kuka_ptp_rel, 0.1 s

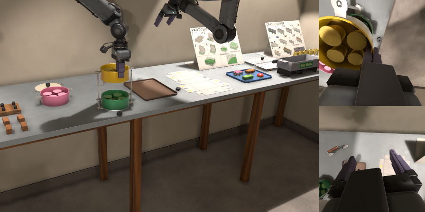R joints -4 1 -1 125 4 -86 -3, 490 -246 1138, 56 0 -83, 0 -100 0, 94. L joints 62 62 -111 126 -57 -36 41, 238 275 985, 0 0 -100, -97 25 0, 7. Torso joints 652. Base. Camera -898 1161 1469, 64 -65 -41, -70 -71 4

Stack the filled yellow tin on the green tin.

L: PTP_REL {A1 -0.29, A2 -0.10, A3 -0.08, A4 -0.32, A5 0.43, A6 -0.12, A7 -0.37}
L: GRIP(0.4)
